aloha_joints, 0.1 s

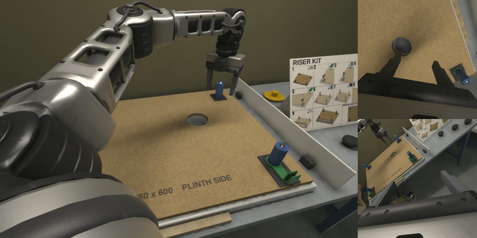R joints 91 108 -50 134 -45 66 0, 297 -258 1137, 52 62 -58, 63 -74 -22, 110. L joints 108 45 -111 59 -75 89 27, 551 379 957, 0 0 -100, 26 -97 0, 76. Torso joints 347. Base. Head 50 38. Camera 96 66 1233, 51 60 -62, 77 -64 0
[1.886, 0.785, -1.942, 1.038, -1.310, 1.558, 0.469, 0.70, 1.592, 1.890, -0.877, 2.335, -0.778, 1.153, -0.001, 1.00, 0.347, 0.000, 0.000, 0.000, 0.872, 0.664]

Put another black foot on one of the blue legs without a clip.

[1.886, 0.782, -1.942, 1.040, -1.311, 1.558, 0.473, 0.70, 1.594, 1.894, -0.879, 2.335, -0.775, 1.154, -0.006, 1.00, 0.347, 0.000, 0.000, -0.088, 0.872, 0.664]
